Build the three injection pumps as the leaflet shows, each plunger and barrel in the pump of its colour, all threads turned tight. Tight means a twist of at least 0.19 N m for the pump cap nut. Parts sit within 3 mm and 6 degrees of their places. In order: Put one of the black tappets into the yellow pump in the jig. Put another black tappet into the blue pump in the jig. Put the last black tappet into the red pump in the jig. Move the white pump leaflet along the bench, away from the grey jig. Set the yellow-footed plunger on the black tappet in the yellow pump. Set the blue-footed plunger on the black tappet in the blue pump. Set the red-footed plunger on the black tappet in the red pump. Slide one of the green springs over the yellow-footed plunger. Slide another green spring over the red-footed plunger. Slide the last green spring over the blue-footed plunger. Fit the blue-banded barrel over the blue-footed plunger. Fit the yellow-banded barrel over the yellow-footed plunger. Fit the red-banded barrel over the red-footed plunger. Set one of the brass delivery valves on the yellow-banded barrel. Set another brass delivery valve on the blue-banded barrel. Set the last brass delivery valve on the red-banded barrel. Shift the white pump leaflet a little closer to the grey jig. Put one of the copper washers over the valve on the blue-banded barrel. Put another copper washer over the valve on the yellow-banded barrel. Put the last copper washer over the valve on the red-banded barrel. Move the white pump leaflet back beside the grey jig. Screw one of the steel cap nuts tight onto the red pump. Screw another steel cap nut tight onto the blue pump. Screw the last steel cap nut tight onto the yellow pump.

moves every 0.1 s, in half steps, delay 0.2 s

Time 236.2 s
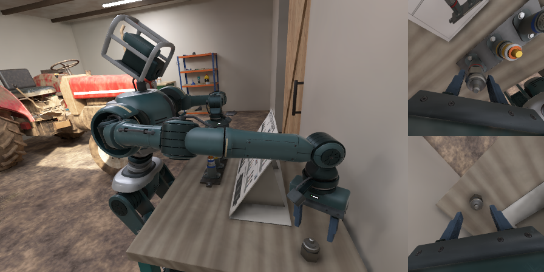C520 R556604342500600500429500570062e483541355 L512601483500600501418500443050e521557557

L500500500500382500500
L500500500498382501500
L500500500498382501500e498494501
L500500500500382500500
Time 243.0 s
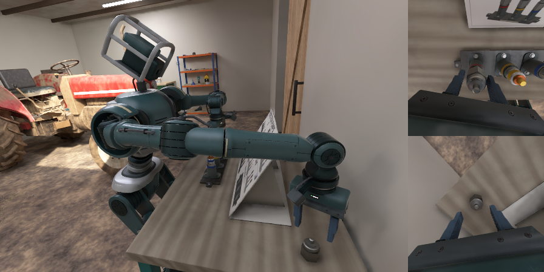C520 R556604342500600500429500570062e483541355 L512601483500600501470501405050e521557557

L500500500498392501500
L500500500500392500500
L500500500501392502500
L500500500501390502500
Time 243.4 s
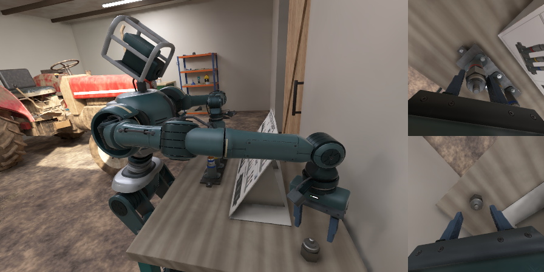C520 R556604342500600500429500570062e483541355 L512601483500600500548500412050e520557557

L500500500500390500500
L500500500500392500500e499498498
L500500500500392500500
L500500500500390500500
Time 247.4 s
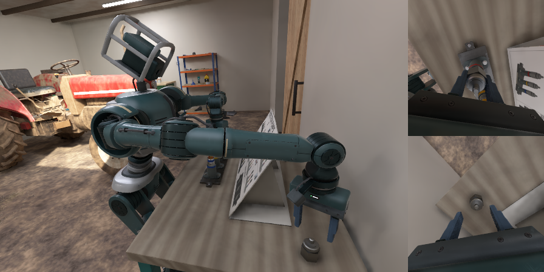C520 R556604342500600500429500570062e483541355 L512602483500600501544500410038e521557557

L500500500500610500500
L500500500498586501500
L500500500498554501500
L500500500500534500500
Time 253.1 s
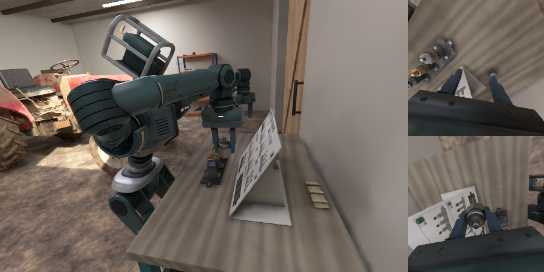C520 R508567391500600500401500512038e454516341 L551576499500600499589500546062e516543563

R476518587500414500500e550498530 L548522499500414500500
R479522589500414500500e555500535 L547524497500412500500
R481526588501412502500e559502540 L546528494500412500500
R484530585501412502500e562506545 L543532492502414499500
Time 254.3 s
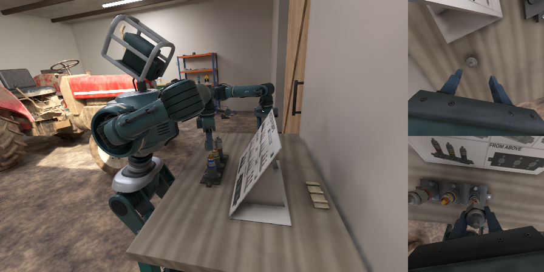C520 R500588441500600500514500401038e488523369 L576598493499600500420499560062e525549549

L501524496500480500500
hold
hold
hold
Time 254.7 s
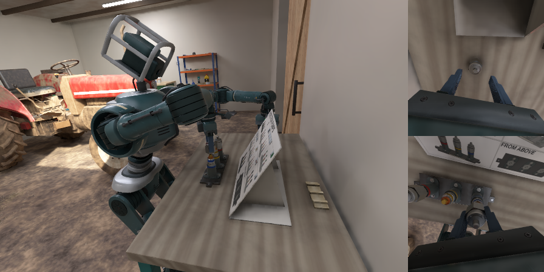C520 R500589442500600500516500401038e488524369 L576603492500600500410500544062e526551548

R498500499
R497504497
R497508497
R497510497
R499512498
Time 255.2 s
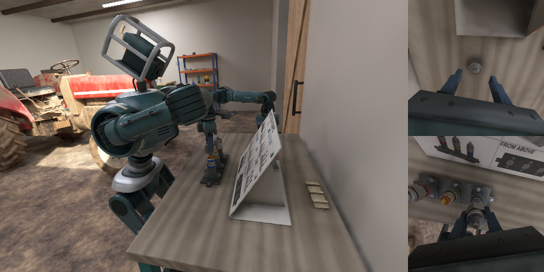C520 R499590441500600500516500401038e488525368 L576603492500600500410500544062e526551548

R499512498
R499510498
R500510500
R500510500
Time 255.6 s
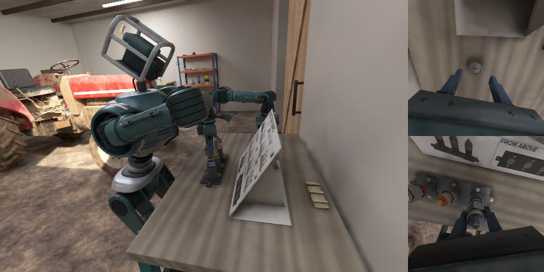C520 R499592441500600500516500401038e488526368 L576603492500600500410500544062e526551548

R500510500
R500510500
R500510500
R500510500
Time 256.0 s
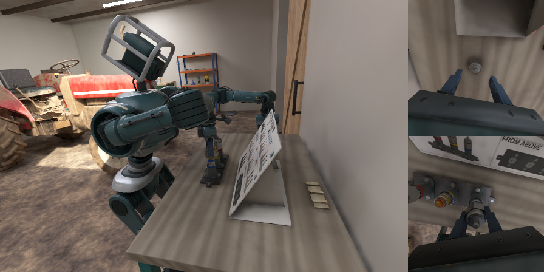C520 R499595441500600500516500401038e489527368 L576603492500600500410500544062e526551548

R500510500
R500510500
R500510500
R498510501
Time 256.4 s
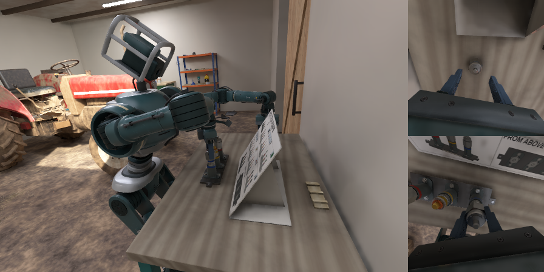C520 R499597441500600500516500401038e489529368 L576603492500600500410500544062e526551548

R498512501
R500512500
R502510499
R499504498
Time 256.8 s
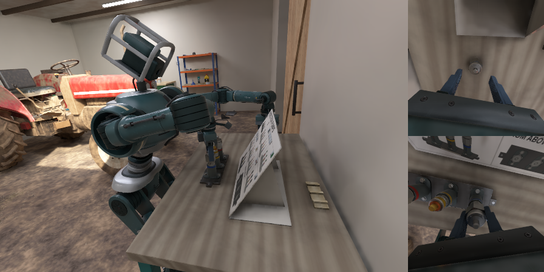C520 R499600441500600501516501401038e490530368 L576603492500600500410500544062e526551548

R500498500
R499498498
hold
hold
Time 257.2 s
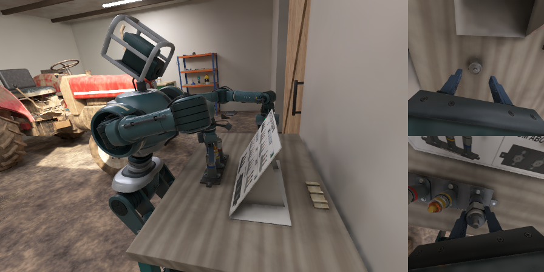C520 R499600441500600500516500401038e490530368 L576603492500600500410500544062e526551548

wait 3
R499500498500524500500
R499502498500562500500
R499504498500588500500
R499506498500596500500
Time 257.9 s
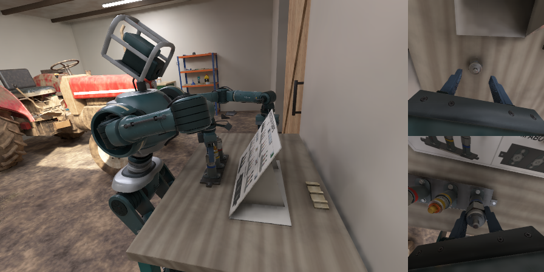C520 R499600441500600500495500400038e490530369 L576603492500600500410500544062e526551548

R499504498501596502500
R499504498501596502500
R499504498500596500500
R499504498500598500500
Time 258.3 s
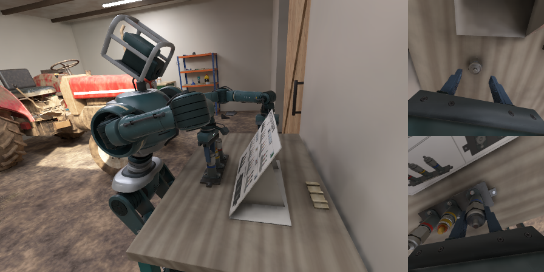C520 R499600441500600500432500426038e489528369 L576603492500600500410500544062e526551548

R499504498501598502500
R499504498501598502500
R499502498500596500500
R499504498500596500500
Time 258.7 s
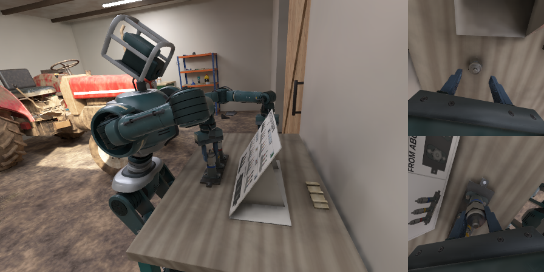C520 R499600441500600500402500480038e489526370 L576603492500600500410500544062e526551548

R499504498500596500500
R499502498500596500500
R499502498500596500500
R499504498502598499500
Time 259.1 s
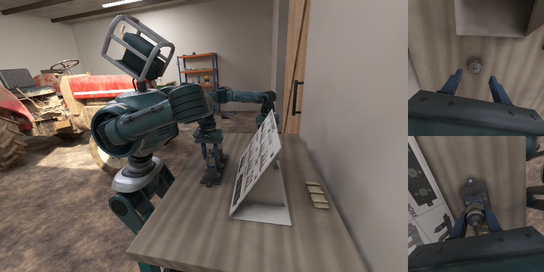C520 R499600441500600500416500555038e489523371 L576603492500600500410500544062e526551548

R499504498502596499500
R499502498500596500500
R499502498500596500500
R499504498500596500500
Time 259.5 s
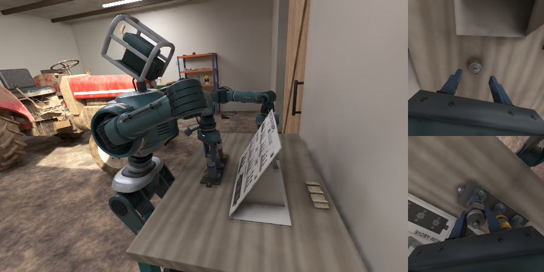C520 R499601441500600500472500596038e488520372 L576603492500600500410500544062e526551548

R499504498500596500500
R499502498500594500500
R499502498502594499500
R499504498502596499500
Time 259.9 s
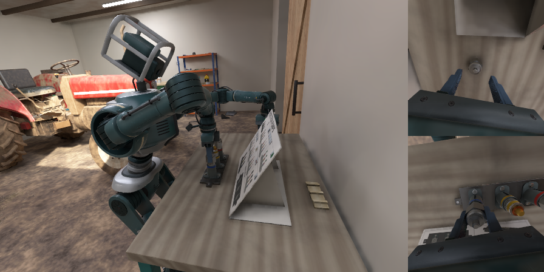C520 R499601441500600500540500591038e487517374 L576603492500600500410500544062e526551548

R501504498502596499500
R501502498502596499500
R501502498502584499500
R501502498500548500500
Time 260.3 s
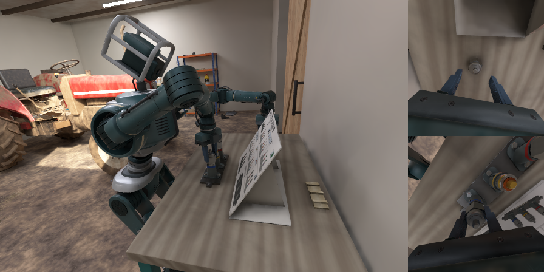C520 R499601441500600500590500543038e486513376 L576603492500600500410500544062e526551548

R501502498500516500500
hold
hold
R500500500
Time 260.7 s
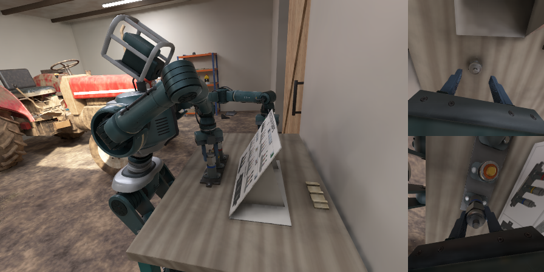C520 R499601441500600500597500523038e485511376 L576603492500600500410500544062e526551548

hold
hold
hold
R500500500500500500512
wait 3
R500500500500492500500
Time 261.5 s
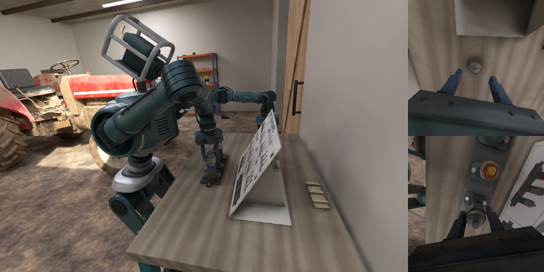C520 R499601441500600500597500523050e485511376 L576603492500600500410500544062e526551548

R499502498500452500500
R499504498500408500500
R501502498500386500500
R500500500500382500500
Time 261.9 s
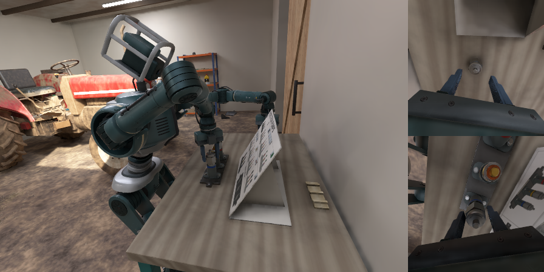C520 R499601441500600500589500546050e486514375 L576603492500600500410500544062e526551548

R500500500500384500500
R500500500500384500500e504518493
R500500500500382500500
R500500500500380500500
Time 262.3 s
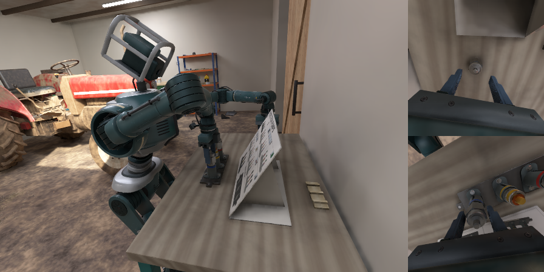C520 R499601441500600500513500599050e488520372 L576603492500600500410500544062e526551548

R500500500500382500500
R500500500499384498500
R500500500499382498500e503516497
R500502500500380500500
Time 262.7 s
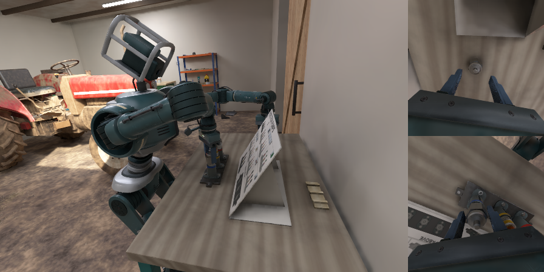C520 R499601441500600500440500580050e489525370 L576603492500600500410500544062e526551548

R500500500500382500500
R500500500500382500500
R500500500500382500500e502510499
R500500500500382500500
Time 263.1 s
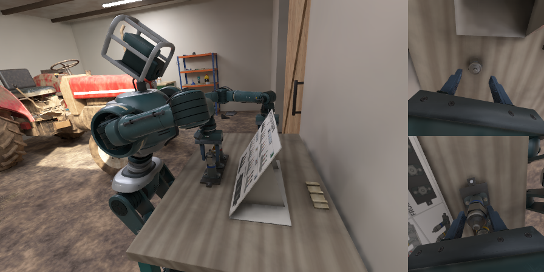C520 R499601441500600500400500495050e490529369 L576603492500600500410500544062e526552548

R500500500500382500500
R500500500500380500500
R500500500500380500500
R500500500499382498500e502508499
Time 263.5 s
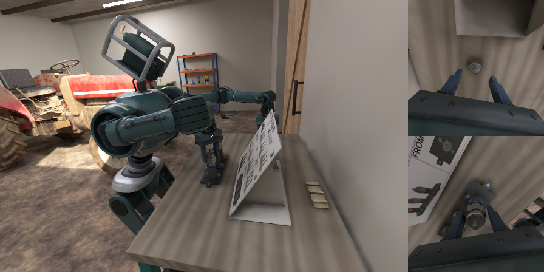C520 R499601441500600500440500420050e490532368 L576603492500600500410500544062e526552548

R500500500499384498500
R499500502500382500500
R498502501500382500500
R500500500500390500483e500504500
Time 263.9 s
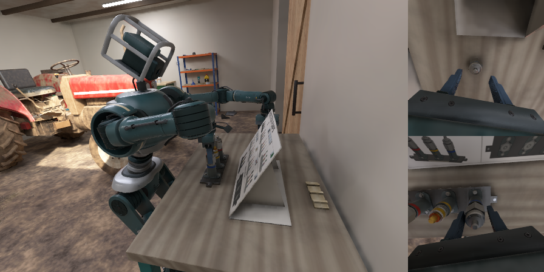C520 R499601441500600500512500401050e490535368 L576603492500600500410500544062e526551548

R500500500500430500500
hold
R500500500500496500500
hold
